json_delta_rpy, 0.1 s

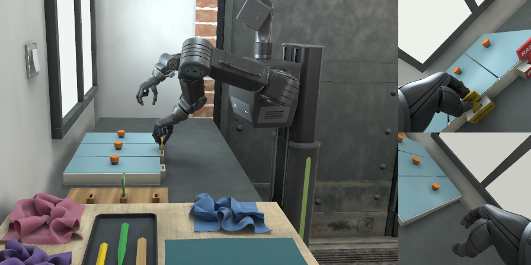R 410 -399 152, 0 1 -100, 99 10 0, 39, tips 13 13 104, 20 65 105, 6 66 105, -9 34 55, -18 33 50. L 413 -35 73, 10 -2 -99, -98 18 -10, 2, tips 14 -32 104, 22 -46 105, 7 -45 105, -9 -36 47, -18 -35 43. Base. Camera 695 1467 501, -26 -93 -25, -96 26 3

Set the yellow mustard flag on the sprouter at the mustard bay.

{"left": {"position": {"x": 0.1, "y": 0.0, "z": 1.0}, "grip": 0.05, "thumb": {"thumb_x": 0.2, "thumb_y": 1.2, "thumb_z": 0.1}, "index": {"index_x": 0.0, "index_y": -1.9, "index_z": 0.1}, "middle": {"middle_x": 0.0, "middle_y": -2.0, "middle_z": 0.0}}}
